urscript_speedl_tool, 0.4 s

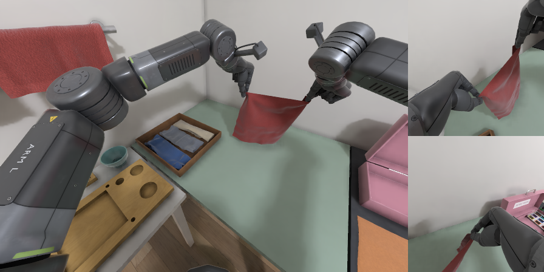R 353 221 429, -3 87 49, 99 -5 15, 0, tips 14 42 125, 18 51 126, 6 45 63, -10 43 56, -22 42 51. L 141 219 484, 17 98 9, -65 18 -74, 0, tips 17 -39 125, 16 -52 126, 7 -45 63, -10 -43 56, -22 -42 51. Base. Head 12 32. Camera 1261, -2 66 75, 100 4 0

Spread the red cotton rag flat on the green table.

speedl(in_tool([-0.120, -0.041, 0.031, 0.04, -0.04, 0.00]), a=5) # right
rq_move(255) # right
set_thumb([0.000, 0.000, 0.000]) # right
set_index([0.000, 0.000, 0.000]) # right
set_middle([0.000, 0.000, 0.000]) # right
set_ring([0.000, 0.000, 0.000]) # right
set_little([0.000, 0.000, 0.000]) # right
speedl(in_tool([0.039, 0.101, 0.075, -0.07, -0.01, 0.08]), a=5) # left
rq_move(255) # left
set_thumb([0.000, 0.000, 0.000]) # left
set_index([0.000, 0.000, 0.000]) # left
set_middle([0.000, 0.000, 0.000]) # left
set_ring([0.000, 0.000, 0.000]) # left
set_little([0.000, 0.000, 0.000]) # left
set_base([0.000, 0.000, 0.000])
set_head([0.00, 0.00])
